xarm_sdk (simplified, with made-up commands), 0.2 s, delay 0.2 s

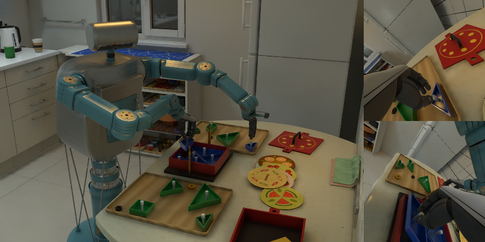R 393 158 873, 1 2 -100, 31 95 2, 4, tips 15 36 124, 24 55 126, 6 54 125. L 596 414 839, 0 0 -100, 37 -93 0, 12, tips 15 -33 124, 24 -61 126, 7 -60 125. Base. Camera 1395 -1309 1614, -54 77 -35, 82 57 -1
right.set_servo_cartesian([392.7, 158.3, 873.4, 178.6, 0.2, 161.9])
right.set_gripper_position(33)
right.move_thumb(15.0, 35.8, 124.2)
right.move_index(23.9, 54.7, 125.8)
right.move_middle(6.4, 54.5, 124.9)
left.set_servo_cartesian([596.4, 414.1, 839.4, 179.8, -0.1, 21.5])
left.set_gripper_position(109)
left.move_thumb(15.2, -33.2, 124.2)
left.move_index(24.3, -60.5, 125.6)
left.move_middle(6.5, -60.5, 125.3)
base.move(0.0, 0.0, 0.0)

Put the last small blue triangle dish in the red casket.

right.set_servo_cartesian([394.3, 154.2, 858.9, 178.0, -0.5, 161.9])
right.set_gripper_position(0)
right.move_thumb(16.7, 45.9, 121.1)
right.move_index(22.0, 47.3, 123.0)
right.move_middle(6.2, 50.5, 123.0)
left.set_servo_cartesian([597.3, 413.3, 826.9, 179.8, -0.1, 21.4])
left.set_gripper_position(186)
left.move_thumb(15.2, -29.2, 124.2)
left.move_index(24.3, -64.5, 125.6)
left.move_middle(6.5, -64.5, 125.3)
base.move(0.0, -0.1, 0.0)
